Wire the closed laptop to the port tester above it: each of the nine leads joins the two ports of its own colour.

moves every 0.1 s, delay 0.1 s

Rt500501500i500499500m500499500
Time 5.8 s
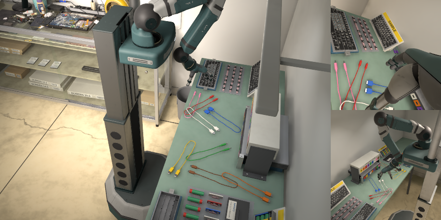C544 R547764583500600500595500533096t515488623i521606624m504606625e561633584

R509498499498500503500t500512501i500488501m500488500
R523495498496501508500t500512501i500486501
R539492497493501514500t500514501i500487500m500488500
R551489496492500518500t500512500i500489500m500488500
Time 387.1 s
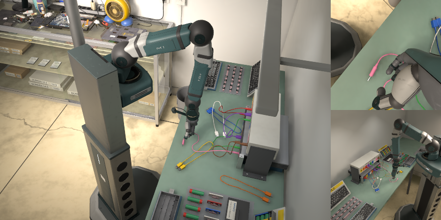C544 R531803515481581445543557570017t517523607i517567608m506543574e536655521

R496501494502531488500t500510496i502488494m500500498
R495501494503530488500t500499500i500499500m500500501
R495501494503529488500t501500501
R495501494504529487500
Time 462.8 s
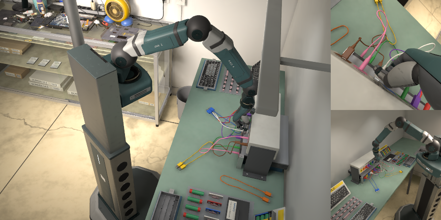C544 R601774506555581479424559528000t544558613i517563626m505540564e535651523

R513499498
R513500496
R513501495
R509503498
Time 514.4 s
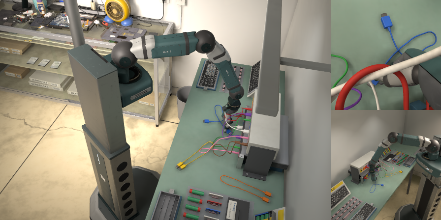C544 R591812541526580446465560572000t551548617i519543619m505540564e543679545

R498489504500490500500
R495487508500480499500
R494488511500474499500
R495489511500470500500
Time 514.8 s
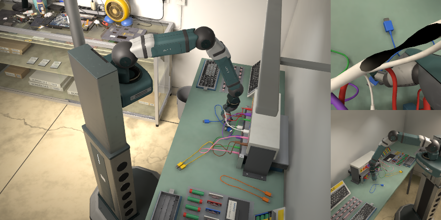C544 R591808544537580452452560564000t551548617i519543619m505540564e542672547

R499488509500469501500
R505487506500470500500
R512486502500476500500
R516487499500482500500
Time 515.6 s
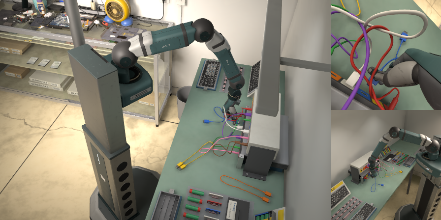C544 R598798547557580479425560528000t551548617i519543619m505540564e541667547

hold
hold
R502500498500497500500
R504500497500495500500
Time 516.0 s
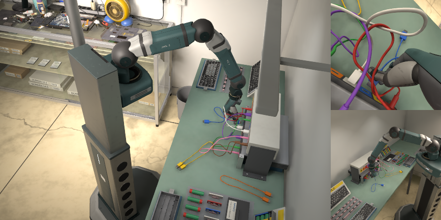C544 R598798547557580479425560528000t551548617i519543619m505540564e541667546

R506501497500496500500
R506500498
R504500499
R503500499
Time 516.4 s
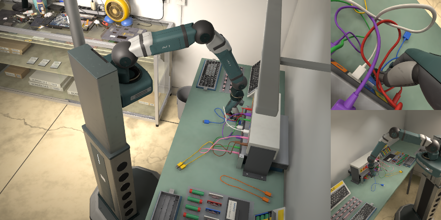C544 R601798546557580482424560524000t551548617i519543619m505540564e541668546

hold
hold
hold
R503500499
R504500499
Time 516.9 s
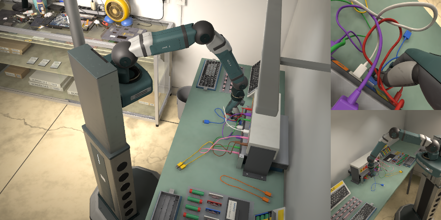C544 R601798546557580482424560524000t551548617i519543619m505540564e541669546

R505500499
hold
hold
R504501499
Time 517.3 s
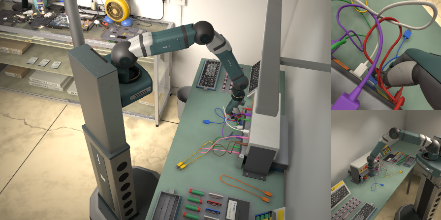C544 R602798546557580482424560524000t551550616i519544619m505540564e542669546

hold
R504500499
hold
R502500499
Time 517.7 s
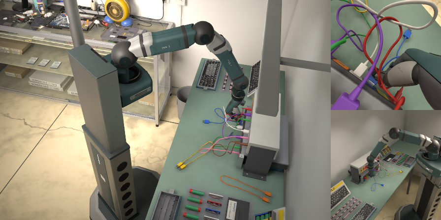C544 R602798546557580482424560524000t551550616i519544619m505540564e542669546

R500499499
hold
R501499499
R503499499
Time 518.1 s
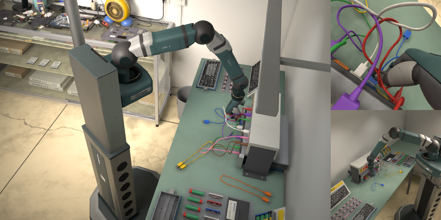C544 R601798546557580482424560524000t551549616i519544619m505540564e541668545

R504499499
R504500499
hold
hold
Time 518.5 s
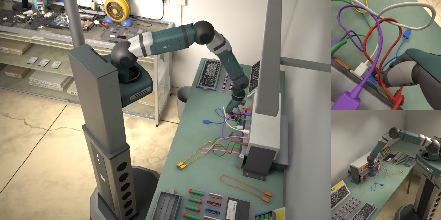C544 R602798546557580482424560524000t551550616i519545620m505540564e541668545

hold
R502500499
R501501499
hold
hold
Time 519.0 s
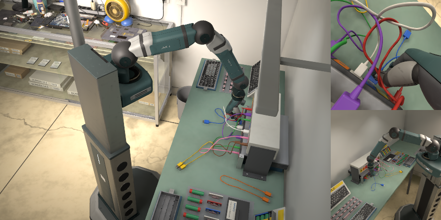C544 R602798546557580482424560524000t551549616i519544620m505540564e541668545

hold
Rt493502501i500503502
Rt493501502
Rt493500502i499504502
Rt493499503i500502502
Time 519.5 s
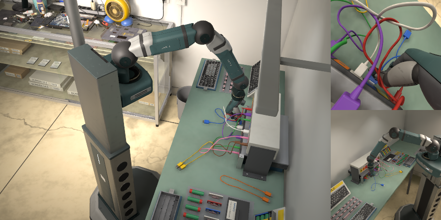C544 R602798546557580482424560524000t551550616i519548622m505540564e541668545

Rt492498503i500499501
Rt492497503i501497500
hold
hold
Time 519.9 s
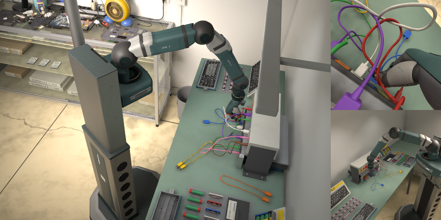C544 R601798546557580482424560524000t550548617i519550624m505540564e541668545

hold
R503500500
R504500499
hold
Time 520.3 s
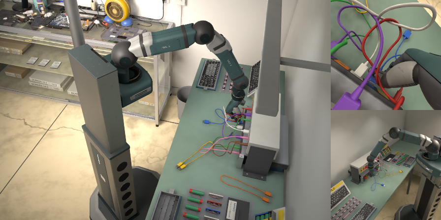C544 R602798546557580482424560524000t550548616i519551624m505540564e541668545

hold
Ri501500500
R504501500i501502500
Ri502503500
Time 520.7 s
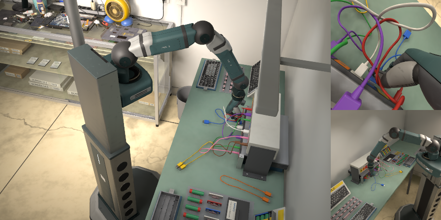C544 R602798546557580481424560525000t550549616i519553624m505540564e541668545

hold
Ri501498498
Ri501493497
hold
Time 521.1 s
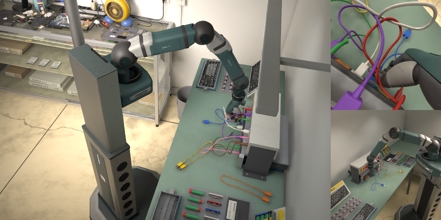C544 R602798546557580481424560525000t551549616i521553623m505540564e542669545

hold
hold
R499500500
R494501502500500500500
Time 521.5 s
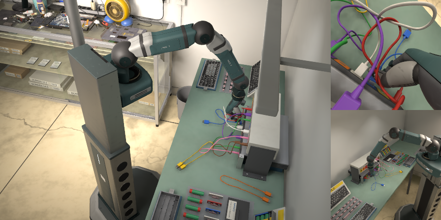C544 R602798546557580481424560525000t551547616i521551623m505540564e541668545

R489505503500509500500
R485508503500520500500
R484511502500528500500
R486514500500532500500
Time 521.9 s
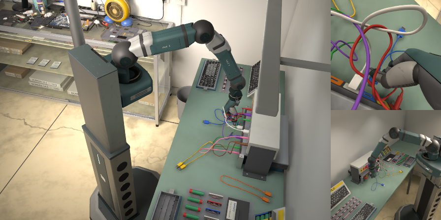C544 R596801546551580468433560543000t551545617i521550622m505540564e541669547

R489515499500531500500
R492515499500526500500
R494514499500517500500
R497513498500508500500
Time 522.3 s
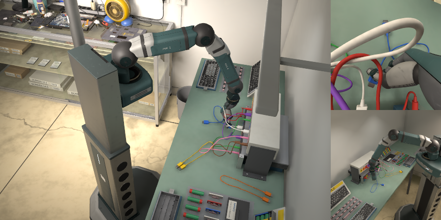C544 R591807545535580451453560565000t551545617i521550622m505540564e542673547

R499511498500503500500
R500509498
hold
hold
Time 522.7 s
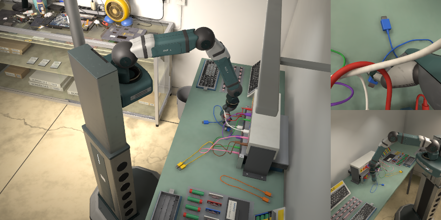C544 R591811544534580450455560566000t551544617i521550622m505540564e543677547

hold
Ri499495498
Ri499492496
Ri499490495
Ri499490495
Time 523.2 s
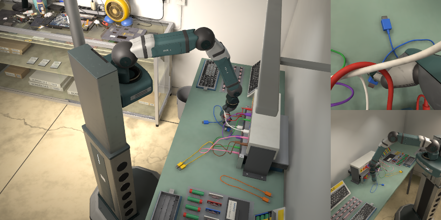C544 R591811544534580450455560566000t551544617i520547621m505540564e543677547

Ri500493496
Ri501499499
hold
Ri501513506
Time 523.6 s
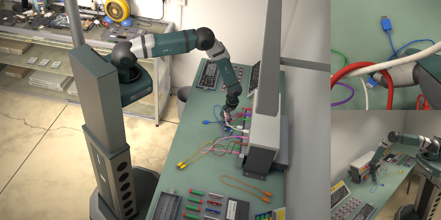C544 R591811544534580450455560566000t553544617i520540618m505540564e543677547

Ri500520508
Rt493505500i498522507
Rt499507497i498513503
R499502500t499507497i500503502
